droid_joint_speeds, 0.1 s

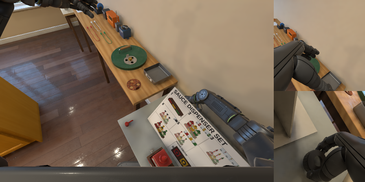R joints 31 40 -49 55 83 -48 -62, 502 -325 32, -10 -14 -98, 58 80 -18, 42, tips 13 9 104, 20 64 105, 5 64 105, -8 35 48, -18 34 43. L joints 74 53 -43 106 82 -65 75, 561 143 611, 7 -81 -58, -99 -11 2, 81, tips 13 10 103, 18 -89 104, 3 -89 105, -11 -90 102, -24 -88 86. Torso joints 931. Base. Head 0 55. Camera 127 0 770, 57 0 -82, 0 -100 0

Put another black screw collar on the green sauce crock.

[0.05, 0.52, 0.06, 0.96, -0.14, -0.33, 0.71, 0.67, 0.000, 0.000, 0.000, 0.000, -0.010, 0.000, 0.002, -0.010, 0.000, 0.000, 0.000, 0.000, 0.000, 0.000, 0.000, 0.00, 0.00, 0.00, 0.00, 0.00, 0.00, 0.00, 0.00, 0.000, 0.000, 0.000, 0.000, 0.000, 0.000, 0.000, 0.000, 0.000, 0.000, 0.000, 0.000, 0.000, 0.000, 0.000, 0.000, 0.000, 0.000, 0.00, 0.00, 0.00]
